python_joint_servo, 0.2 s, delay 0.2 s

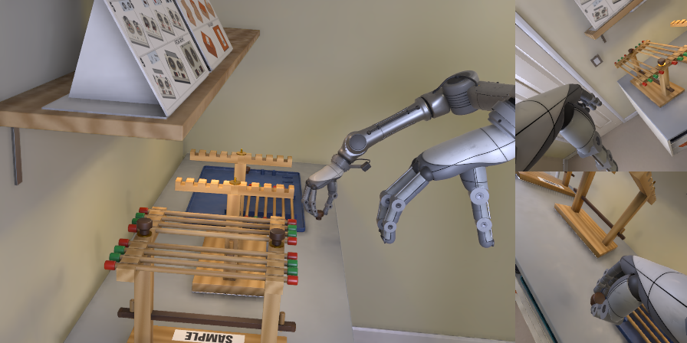R joints 42 81 -71 81 114 -24 -31, 599 -590 76, 0 0 -100, 92 39 0, 21, tips 15 30 134, 25 65 136, 7 68 135, -11 61 132. L joints 23 85 8 130 79 -89 46, 519 428 461, 0 0 -100, -100 0 0, 104, tips 9 10 133, 25 -112 135, 6 -113 135, -11 -113 131. Torso joints 891. Base. Camera 716 1145 755, 4 -95 -31, -100 -7 6
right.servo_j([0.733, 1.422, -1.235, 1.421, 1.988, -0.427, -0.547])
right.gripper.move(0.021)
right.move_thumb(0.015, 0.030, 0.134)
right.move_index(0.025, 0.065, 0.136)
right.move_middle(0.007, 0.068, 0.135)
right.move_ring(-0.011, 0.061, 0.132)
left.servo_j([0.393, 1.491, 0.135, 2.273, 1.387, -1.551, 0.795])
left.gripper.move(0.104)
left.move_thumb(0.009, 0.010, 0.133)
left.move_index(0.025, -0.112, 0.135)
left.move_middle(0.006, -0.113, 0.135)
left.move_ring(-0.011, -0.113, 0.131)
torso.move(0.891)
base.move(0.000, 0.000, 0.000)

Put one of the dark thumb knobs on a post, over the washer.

right.servo_j([0.824, 1.475, -1.239, 1.584, 1.931, -0.516, -0.438])
right.gripper.move(0.006)
right.move_thumb(0.016, 0.043, 0.131)
right.move_index(0.024, 0.055, 0.132)
right.move_middle(0.007, 0.065, 0.134)
right.move_ring(-0.011, 0.062, 0.132)
